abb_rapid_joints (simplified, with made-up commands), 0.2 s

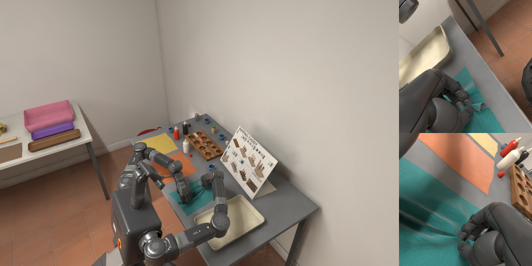R joints 98 5 -79 70 99 -64 -29, 543 138 14, 0 1 -100, 1 100 1, 0, tips 15 43 122, 21 58 125, 4 58 125, -12 53 122, -28 54 109. L joints 101 61 -85 130 106 -57 -25, 368 118 14, 0 -3 -100, 0 100 -3, 0, tips 16 -45 122, 21 -58 125, 4 -58 124, -12 -54 122, -27 -56 109. Torso joints 136. Base. Camera -30 -863 1281, 39 72 -58, 87 -49 -2
T_ROB_R: MoveAbsJ [98.5,4.8,-79.4,69.6,98.7,-63.6,-29.0], v10, fine, tool0;
T_ROB_R: g_MoveTo 0.0;
T_ROB_R: Set_thumb [15.0,43.2,122.1];
T_ROB_R: Set_index [21.0,58.0,125.0];
T_ROB_R: Set_middle [3.7,57.5,124.7];
T_ROB_R: Set_ring [-12.4,53.2,122.0];
T_ROB_R: Set_little [-27.7,54.5,109.3];
T_ROB_L: MoveAbsJ [101.2,61.4,-85.1,130.4,105.8,-57.0,-25.1], v10, fine, tool0;
T_ROB_L: g_MoveTo 0.0;
T_ROB_L: Set_thumb [15.9,-44.6,121.6];
T_ROB_L: Set_index [20.6,-57.7,124.9];
T_ROB_L: Set_middle [3.9,-57.9,124.1];
T_ROB_L: Set_ring [-12.4,-54.4,122.0];
T_ROB_L: Set_little [-27.2,-55.7,109.5];
Set_torso [135.5];
Set_base [0.0,0.0,0.0];

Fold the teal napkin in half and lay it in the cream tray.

T_ROB_R: MoveAbsJ [99.1,4.7,-79.0,69.6,98.9,-64.2,-28.6], v30, fine, tool0;
T_ROB_R: Set_thumb [17.1,52.3,118.7];
T_ROB_R: Set_index [20.4,49.6,121.9];
T_ROB_R: Set_middle [4.1,54.3,123.5];
T_ROB_R: Set_ring [-12.4,53.8,121.9];
T_ROB_R: Set_little [-27.7,54.4,109.4];
T_ROB_L: MoveAbsJ [101.9,61.3,-84.5,130.4,106.5,-57.7,-24.7], v30, fine, tool0;
T_ROB_L: Set_thumb [17.1,-53.6,117.7];
T_ROB_L: Set_index [20.7,-50.5,122.5];
T_ROB_L: Set_middle [4.0,-55.8,123.2];
T_ROB_L: Set_ring [-12.5,-54.3,122.0];
T_ROB_L: Set_little [-27.1,-55.7,109.5];
